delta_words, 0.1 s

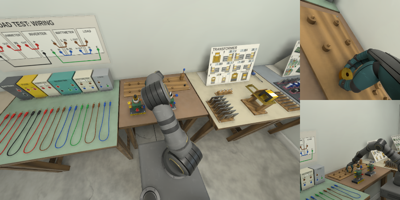R -12 598 590, 0 100 0, -48 0 88, 25, tips 13 21 104, 20 58 105, 5 59 105. Base. Head -10 52. Camera 613, 0 79 61, 100 0 0

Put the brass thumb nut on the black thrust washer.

R right 0 close 15t501508498i499495499m500496499 B500500500
